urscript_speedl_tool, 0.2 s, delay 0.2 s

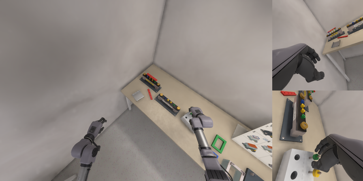R 526 860 211, 31 95 2, -8 0 100, 31, tips 15 24 124, 23 70 125, 5 70 125, -11 40 66, -27 37 59. L -256 760 99, 9 94 33, -24 34 -91, 38, tips 15 -20 125, 23 -73 125, 5 -73 125, -11 -40 66, -27 -37 59. Base. Head 0 62. Camera 968, 0 88 47, 100 0 0

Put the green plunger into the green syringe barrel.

speedl(in_tool([0.000, 0.000, 0.000, 0.00, 0.00, 0.00]), a=5) # right
rq_move(184) # right
set_thumb([0.000, 0.015, -0.002]) # right
set_index([-0.001, -0.015, 0.000]) # right
set_middle([0.000, -0.014, 0.000]) # right
set_ring([0.000, 0.000, 0.000]) # right
set_little([0.000, 0.000, 0.000]) # right
speedl(in_tool([0.000, 0.000, 0.000, 0.00, 0.00, 0.00]), a=5) # left
rq_move(155) # left
set_thumb([0.000, 0.000, 0.000]) # left
set_index([0.000, 0.000, 0.000]) # left
set_middle([0.000, 0.000, 0.000]) # left
set_ring([0.000, 0.000, 0.000]) # left
set_little([0.000, 0.000, 0.000]) # left
set_base([0.000, 0.000, 0.00])
set_head([0.00, 0.00])
